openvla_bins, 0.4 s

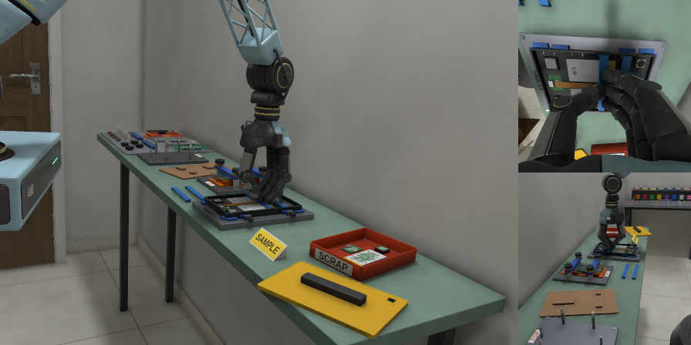R 5 47 1117, -7 97 23, 87 -5 49, 0, tips 0 -10 175, 30 6 177, 0 9 178, -30 6 177. Camera 360, 8 -97 -23

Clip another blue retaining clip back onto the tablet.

128 128 127 128 128 128 13 128 117 132 128 136 130 128 135 130 128 136 130
